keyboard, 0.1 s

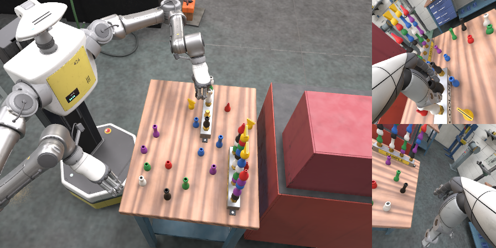R -280 932 389, 0 100 0, 88 0 -48, 104, tips 9 -10 133, 25 112 135, 7 113 135, -11 113 131. L 59 1029 850, 0 100 -1, -34 1 94, 23, tips 15 -29 134, 26 -69 136, 7 -69 136, -11 -46 60. Base. Camera 1196, 0 83 55, 100 0 0

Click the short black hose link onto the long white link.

L> d14 r6 w8 q2 x14
